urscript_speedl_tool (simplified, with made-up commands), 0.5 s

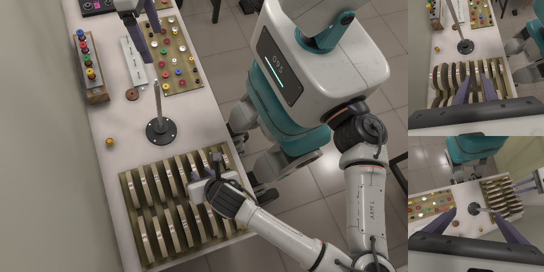R -84 675 563, 28 93 -22, -12 -19 -97, 117. L 64 873 254, -17 86 47, 94 0 33, 31. Base. Camera 1057, 8 92 40, 100 -8 0

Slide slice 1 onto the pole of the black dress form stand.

right: speedl(in_tool([-0.039, -0.037, -0.008, -0.41, 0.38, 0.75]), a=5)
right: rq_move(22)
left: speedl(in_tool([-0.044, -0.001, 0.069, 0.00, 0.00, 0.00]), a=5)
left: rq_move(205)
set_base([0.000, 0.000, 0.000])
